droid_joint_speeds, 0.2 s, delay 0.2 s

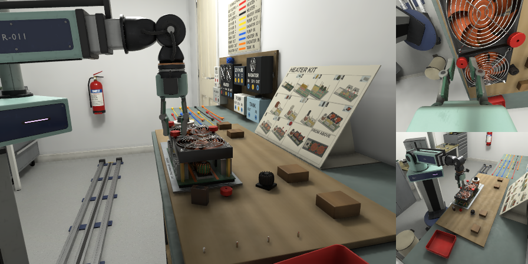R joints -45 92 16 16 0 -92 -80, 396 349 127, 0 0 -100, 81 58 0, 31. Torso joints 699. Base. Camera 829 -141 276, -58 78 -24, 81 59 -3

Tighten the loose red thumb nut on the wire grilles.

[0.00, 0.00, 0.001, 0.001, 0.00, -0.01, -2.22, 0.67, 0.000, 0.000, 0.000, 0.00]
